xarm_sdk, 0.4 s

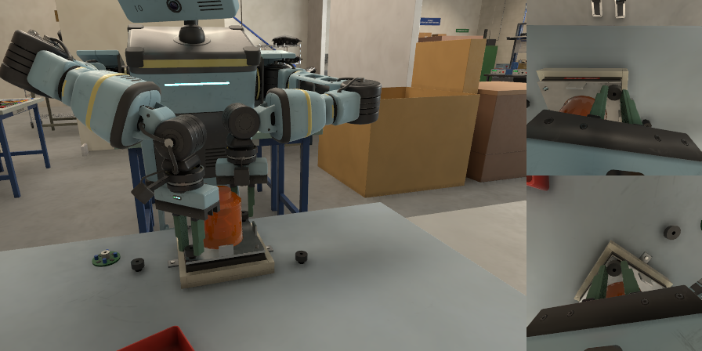R 526 -71 73, 0 0 -100, -69 -73 0, 25. L 400 59 73, 0 0 -100, 23 97 0, 23. Base. Camera 1128 -97 404, -91 26 -31, 28 96 -1
right.set_servo_cartesian([526.5, -70.7, 72.8, -180.0, 0.3, -43.5])
right.set_gripper_position(191)
left.set_servo_cartesian([399.7, 58.7, 73.1, -179.8, 0.0, 166.6])
left.set_gripper_position(179)
base.move(0.0, 0.0, 0.0)

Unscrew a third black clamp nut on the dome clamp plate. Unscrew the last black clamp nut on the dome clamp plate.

right.set_servo_cartesian([525.4, -70.8, 72.7, -179.3, 0.3, 9.6])
right.set_gripper_position(0)
left.set_servo_cartesian([399.6, 58.5, 73.0, -180.0, -0.5, 219.9])
left.set_gripper_position(2)
base.move(-0.2, 0.1, 0.0)
